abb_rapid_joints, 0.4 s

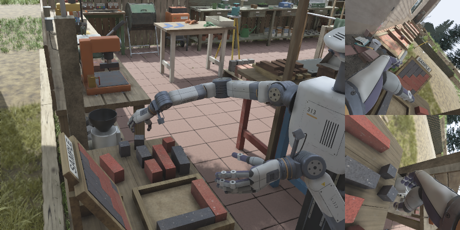R joints 6 75 -8 83 41 -59 23, 483 -704 127, -16 -36 -92, 91 -42 0, 62, tips 15 8 124, 21 85 125, 4 86 125, -12 86 122, -27 88 110. L joints 34 15 -31 127 11 -67 109, 561 -4 378, 43 -89 -16, -90 -44 3, 96, tips 15 12 123, 21 -106 124, 4 -106 125, -13 -107 122, -28 -104 102. Torso joints 781. Base. Camera 1086 492 887, -49 -74 -45, -84 54 4
T_ROB_R: MoveAbsJ [5.9,75.5,-7.8,82.5,40.5,-59.5,22.6], vmax, fine, tool0;
T_ROB_R: g_MoveTo 62.4;
T_ROB_R: Set_thumb [15.0,8.1,124.1];
T_ROB_R: Set_index [21.0,85.4,125.4];
T_ROB_R: Set_middle [4.3,85.5,124.8];
T_ROB_R: Set_ring [-12.5,86.4,121.8];
T_ROB_R: Set_little [-27.4,88.1,109.6];
T_ROB_L: MoveAbsJ [34.2,15.2,-30.9,127.3,11.2,-67.1,108.9], vmax, fine, tool0;
T_ROB_L: g_MoveTo 96.0;
T_ROB_L: Set_thumb [15.0,12.0,123.1];
T_ROB_L: Set_index [21.1,-105.6,124.2];
T_ROB_L: Set_middle [4.0,-106.2,125.3];
T_ROB_L: Set_ring [-12.6,-106.9,121.5];
T_ROB_L: Set_little [-28.1,-104.4,102.2];
Set_torso [780.8];
Set_base [0.0,0.0,0.0];

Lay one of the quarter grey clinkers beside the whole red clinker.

T_ROB_R: MoveAbsJ [10.4,71.6,-10.1,76.5,35.7,-60.5,23.7], vmax, fine, tool0;
T_ROB_R: g_MoveTo 62.3;
T_ROB_R: Set_thumb [15.0,7.9,124.1];
T_ROB_R: Set_index [21.0,84.8,125.4];
T_ROB_R: Set_middle [4.3,85.7,124.8];
T_ROB_R: Set_ring [-12.4,85.8,121.8];
T_ROB_R: Set_little [-27.3,89.0,109.6];
